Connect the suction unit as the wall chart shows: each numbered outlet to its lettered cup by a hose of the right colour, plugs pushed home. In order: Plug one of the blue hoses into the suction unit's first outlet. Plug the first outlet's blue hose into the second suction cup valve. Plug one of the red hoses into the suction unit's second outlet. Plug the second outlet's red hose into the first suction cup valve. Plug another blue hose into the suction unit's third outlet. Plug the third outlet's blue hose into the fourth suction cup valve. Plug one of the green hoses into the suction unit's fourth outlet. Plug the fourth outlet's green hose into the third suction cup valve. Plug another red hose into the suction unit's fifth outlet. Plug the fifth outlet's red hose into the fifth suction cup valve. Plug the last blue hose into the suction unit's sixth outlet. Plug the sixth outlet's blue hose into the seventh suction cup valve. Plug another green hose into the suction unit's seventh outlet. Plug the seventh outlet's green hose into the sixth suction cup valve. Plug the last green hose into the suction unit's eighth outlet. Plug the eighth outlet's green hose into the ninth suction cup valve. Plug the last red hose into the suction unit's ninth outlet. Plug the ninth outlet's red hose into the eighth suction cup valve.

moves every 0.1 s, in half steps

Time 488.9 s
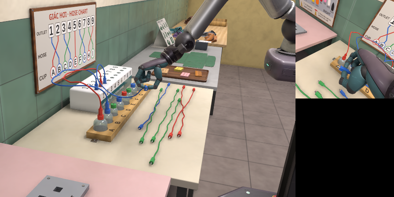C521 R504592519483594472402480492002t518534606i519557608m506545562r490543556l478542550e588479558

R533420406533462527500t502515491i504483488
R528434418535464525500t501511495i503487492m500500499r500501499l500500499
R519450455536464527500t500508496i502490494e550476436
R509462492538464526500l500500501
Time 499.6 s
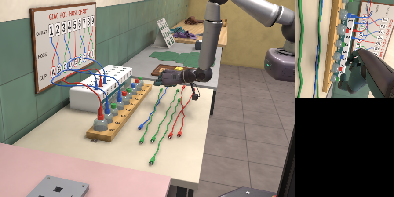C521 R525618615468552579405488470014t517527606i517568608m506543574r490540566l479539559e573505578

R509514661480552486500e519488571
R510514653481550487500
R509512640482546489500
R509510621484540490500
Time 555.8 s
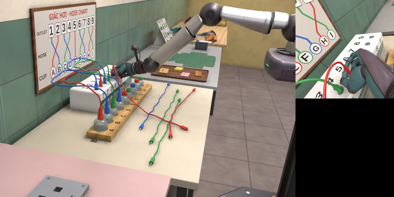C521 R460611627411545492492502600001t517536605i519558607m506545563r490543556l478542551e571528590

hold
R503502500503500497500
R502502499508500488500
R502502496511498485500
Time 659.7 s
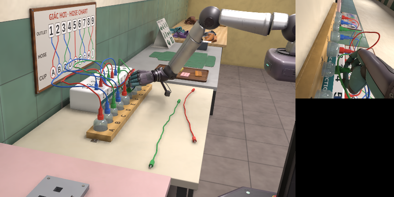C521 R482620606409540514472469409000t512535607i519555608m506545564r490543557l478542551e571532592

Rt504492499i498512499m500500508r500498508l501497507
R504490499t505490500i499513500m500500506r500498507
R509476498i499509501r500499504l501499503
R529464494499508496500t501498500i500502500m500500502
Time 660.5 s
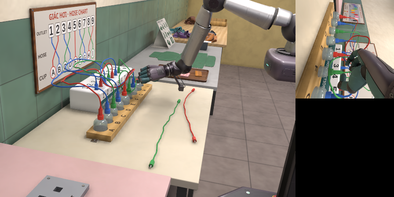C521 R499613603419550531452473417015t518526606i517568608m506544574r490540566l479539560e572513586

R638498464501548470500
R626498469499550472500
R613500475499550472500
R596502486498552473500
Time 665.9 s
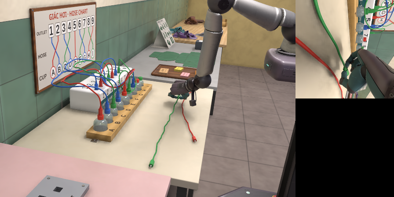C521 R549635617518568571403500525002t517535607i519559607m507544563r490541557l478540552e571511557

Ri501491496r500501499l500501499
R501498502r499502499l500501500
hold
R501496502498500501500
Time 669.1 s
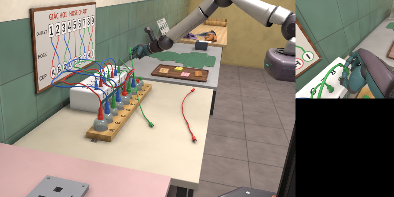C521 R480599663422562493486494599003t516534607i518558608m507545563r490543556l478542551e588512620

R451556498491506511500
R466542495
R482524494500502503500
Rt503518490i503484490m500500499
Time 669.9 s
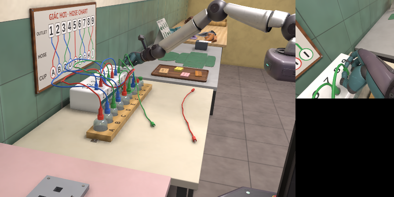C521 R472607663418557493489497599003t516534607i519558608m507545562r490544555l478543550e584526617

hold
Rm500500501r500499501
hold
R502500499497502497500
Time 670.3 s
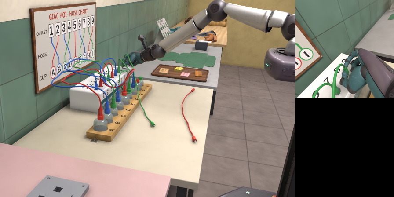C521 R472607663418557493489497599002t516534606i520558608m507545563r490543556l478542551e584526617

R500502497492506491500
R497500497489510484500e474490457
R496498495487510482500t502511495i500490494
R498498494489508484500t503514493i501487492
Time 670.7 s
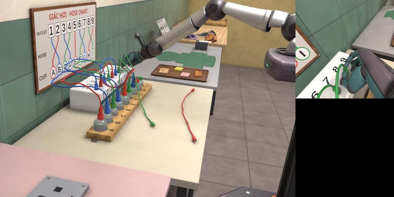C521 R471608663423564493494504600003t516534607i518558608m507545563r490543556l478542551e580524612

R500498494t503516491i502485490
Rt503513493i503488493m500500499
Rt502510495i501491495r500501499
hold
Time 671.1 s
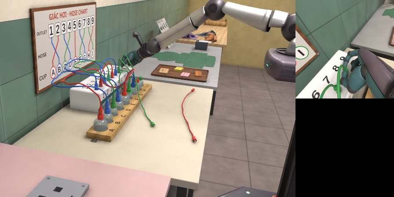C521 R471608663425566493496506600002t516535606i521558608m507545562r490543556l478542551e579524610

hold
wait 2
R504498499
hold
hold
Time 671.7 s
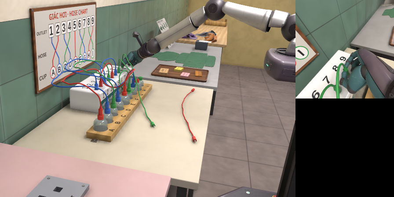C521 R471608663425566493496506600003t517534607i518558608m507545562r490544555l478542551e579524610

hold
R502500499
R500500497503498500500
R499502498504498502500
R502504499
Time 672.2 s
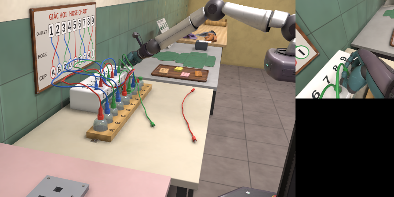C521 R471608663425566493495505600003t517534607i518558608m507545562r490544555l478542551e579524610

R503506500
R503508500
R503508500
R504506499
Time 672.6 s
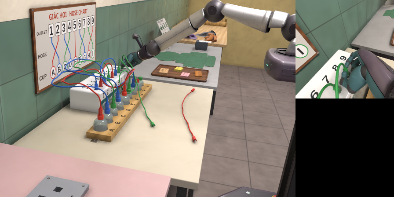C521 R470610663425566493495504600003t517534607i518558608m507545562r490544555l478542551e579526610

R503504497
R503504497
R503506497
R504508499t502511494i502490494m500500501
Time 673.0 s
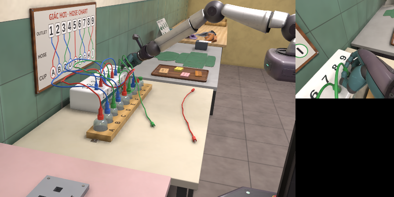C521 R470611663425566494495504600003t517534607i518558608m507545562r490544555l478542551e579527609

Rt502513493i503488492
Rt501515492i503486491
Rt501517491i502484490
Rt502519490i499483489
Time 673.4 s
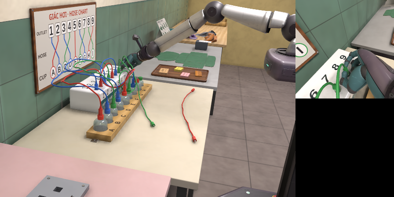C521 R470611663425566493495504600002t517535606i520558608m507545563r490544555l478542551e579527609

Rt503521488i502481487
Rt504521487i504481486
hold
R505506496502500499500
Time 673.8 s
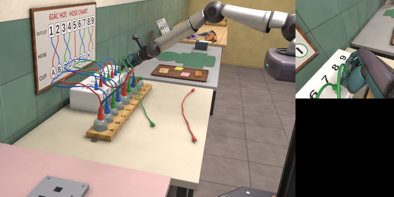C521 R470611663425566494495504600003t516534607i518558608m507545563r490544555l478542551e579527610

R506508495504500499500
R506512495507500499500
R506514495507500499500
R505518493506500500500
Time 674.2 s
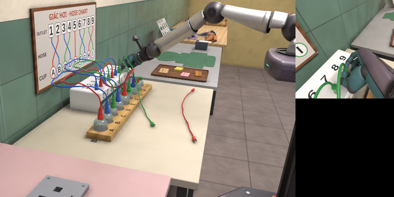C521 R471611663425566496495500600003t517534607i518558608m507545563r490544555l478542551e578528608

R505520493
R505522493503500500500
R506522495
R505524493
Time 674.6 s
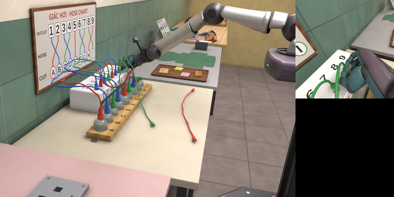C521 R471613663424565498495498600003t520534606i518558607m507545563r490544555l478542551e578529608

R505524493
R503526495
R503524495t499520488
hold
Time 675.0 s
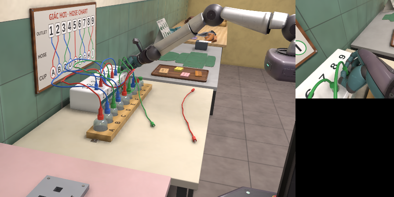C521 R471614663424565498495497600003t520535606i518559608m507545563r490544555l478542551e578531608

hold
R505516493t499517490i504482488
R505510493t499508497i501492496
Rt500499500i500501500
R508508493t500497501i500503500
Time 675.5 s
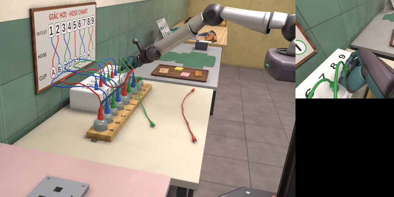C521 R471614663425566498495498600003t520534606i518560608m507545563r490544555l478542551e578530608

R527500498499498498500t500494501i500504500
R548482507503496500500t499491501i499508500m500499504r500498504l500499503
R565460523511492504500t498494500i499508499m500499506
R565440536521486509500i499505500m500500506r500498507l501498506
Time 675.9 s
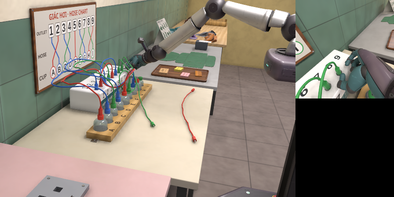C521 R479611665424566498493494600015t519526607i517568607m507544567r490542559l478541553e580523611

R561430543532482512500t498500499i500501500m500500506r500499503
R552426539540478513500m500500505r500498504l500500503
R560430517544474512500i500499500m500499504r500499503l500500502
R572436488545470506500i500499500r500499503l500500502
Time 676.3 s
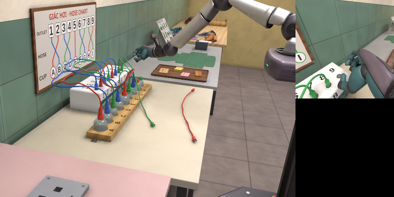C521 R489599671420560503481470594015t517527606i517568608m507544573r490540564l478540558e590514622

R592450450541464502500m500500501r500500502l501499502
R603464420534458494500r500500502
R606480396526454488500
R601490382518452484500
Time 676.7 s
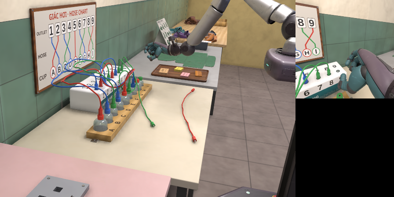C521 R506593657423563496459454579014t517527606i517568608m507544574r490540566l479539559e599501625

R589500371510452484500
R574506362503448482500e537452500
R558512358498446483500
R544516357496444483500
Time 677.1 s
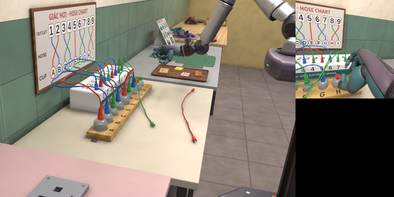C521 R518594632434571476433458561014t517527606i517568608m507544574r490540566l479539559e606491625

R531520358493446482500
R520522357491446484500
R510522352491446484500
R503524350493444482500
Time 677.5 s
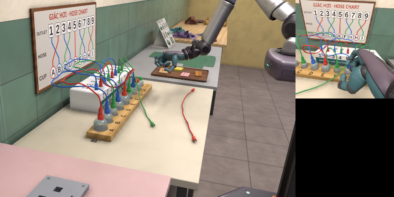C521 R522597610449574456415466541014t517527606i517568608m507544574r490540566l479539559e606489624

R493520345497446481500
R488518342503448479500
R482514341510452475500
R480512341515456471500
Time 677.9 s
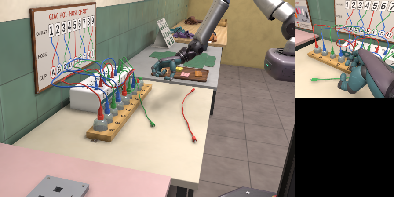C521 R521602578479580444402480509014t517527606i517568608m507544574r490540566l479539559e599490617

R475520348521458469500
R474536356524460469500
R477566388522466476500
R486596425517474486500
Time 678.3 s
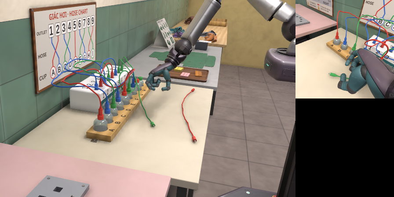C521 R518608557503588452401496486014t517527606i517568608m507544574r490540566l479539559e588491603

R496610464509482492500
R500604487505488496500
R502582499503492497500
R503560500503494500500
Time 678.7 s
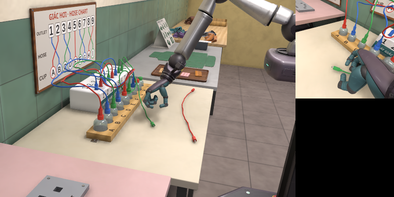C521 R517627552512589457403501477014t517527606i517568608m507544574r490540566l479539559e579504598

R503536500
hold
hold
hold
hold
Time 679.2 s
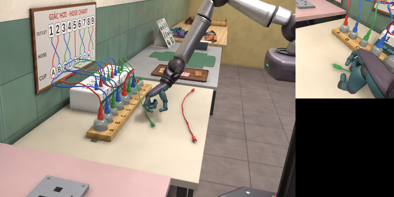C521 R517631552512590457403501476014t517527606i517568608m507544574r490540566l479539559e577509599

hold
hold
R501498502
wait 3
R488522474497502500500e487536498
R477544449496504501500
R479558447
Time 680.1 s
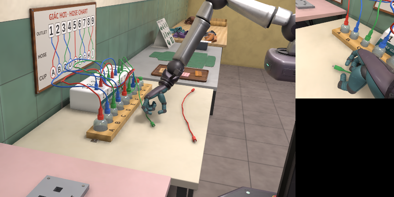C521 R516632550511589456403501476014t517527606i517568608m507544574r490540566l479539559e576513598

R488552468
R497540487
R500530497
R503522500
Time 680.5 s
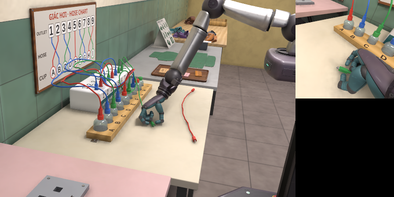C521 R513642544511589456403500477014t517527606i517568608m507544574r490540566l479539559e574522597

R501512502
hold
Rt499504501i500496501
hold
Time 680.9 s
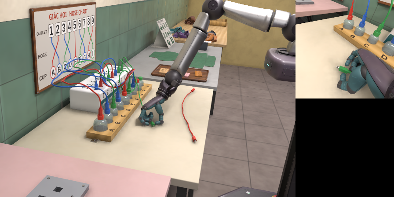C521 R513643544510589455403500477013t518527606i518566607m507544574r490540566l479539559e573522597

Ri500496501
Rt499503501i500496501
Ri500496500
Rt498499500i500496500
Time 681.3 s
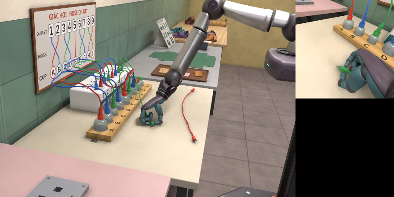C521 R513642544510589455403499477007t519531606i518562607m507544574r490540566l479539559e573522597

Rt498497500i500496500
Ri500496501
Ri500496501
Rt499499501i500501501
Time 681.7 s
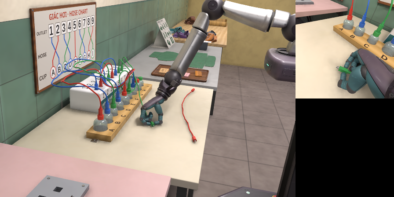C521 R512643544510589455403499477007t519529605i519557607m507544574r490540566l479539559e573523597

Rt500507498i501496497m500500499r500501498l500500499
Rt500514495i502490494m500500497r500500497l500500497
R507508502t501518492i503485491l501500497
Rm500500497r500500497
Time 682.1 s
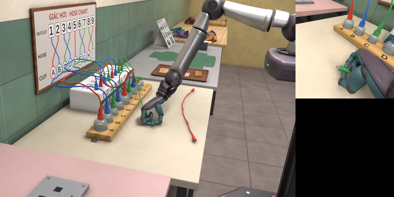C521 R513643544510589455403500477002t519533605i519556605m507544571r490540564l479539557e573523597

Rt500517492i503484492m500500497r500500497l501501497
Rm500500497
Rm500500497r500500497
Rm500500497r500500497l500500498
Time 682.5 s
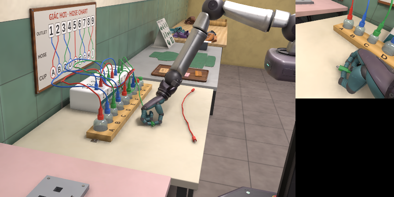C521 R513643544510589455403500477002t519534605i519556606m507544568r490540561l479540555e573523597

R503502500
R503490500m500500497r500501497l500500498
R503472500
R504452499
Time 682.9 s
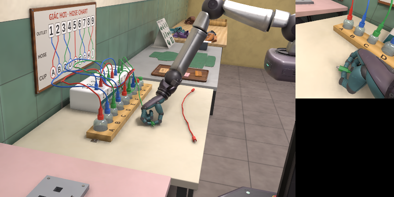C521 R513641544510589456403500477002t518534606i519556607m507544565r490541557l479540552e574521597

R504450502t501513492i502487492m500501498r499501499l500501499
R504468502t501508495i501491495m500501498r499501499
Rt501506496i501492496
R503496500r500502499l500501499
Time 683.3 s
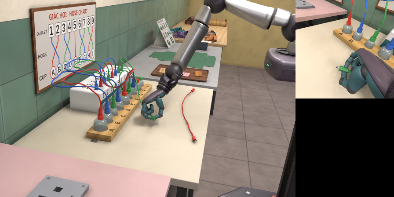C521 R513635544510589456403500477003t518534606i519557607m507545562r490542556l478541551e575515597

hold
hold
hold
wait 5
R503474500501500502500
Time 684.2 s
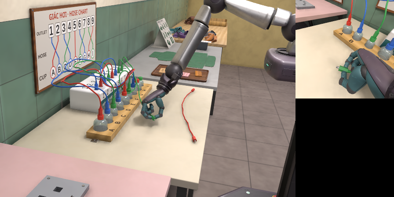C521 R513635544510589456403500477003t518534606i519557607m507545562r490543556l478542550e575515596

R503444500503498503500t501508495
R502404499507496508500e527418501
R503376495512494514500
R505352490520490523500t502510494i502489495
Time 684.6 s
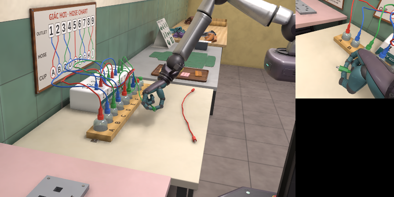C521 R513622544507591459403497476003t518534606i519557607m507545562r490543556l478542550e579503597

R509344489528488529500t502512492i502487493
R511350504533486532500t502514491i502486491
R512368526536484535500t502516490i500484490
R511396565537482537500t502518489i503483489
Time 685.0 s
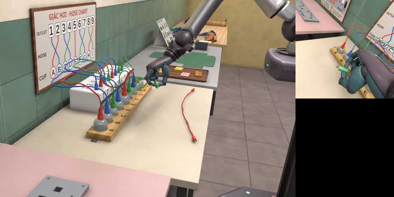C521 R514596545492597476407484467002t519534606i519556607m507545562r490543556l478542550e590480588

R510422597537482537500t502519488i504482489
R510448626538482536500
R510466641537480534500
R510480653537480534500t502517490i504484490
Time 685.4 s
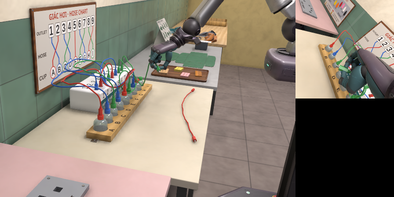C521 R514585565472596496416474452002t519534606i519557607m507545562r490543556l478542550e599469585

R508490657537480534500t501513492i503487492
R509496658537480534500t501508495i502491495m500500499r500501499l500501500
R509500658537480534500t501507495i502492496
R510500660537478534500
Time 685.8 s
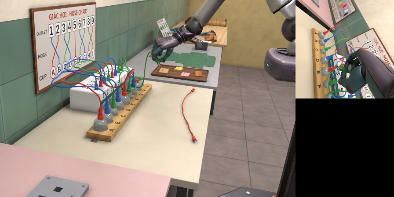C521 R514584593452587512429470436002t519534606i519557607m507545562r490544555l478542550e600471592

R509500661537478534500m500500501
R509504661537476534500t500508495i501490495r500499501l501499500
R506510661536476533500
R502520659537476531500t500507496
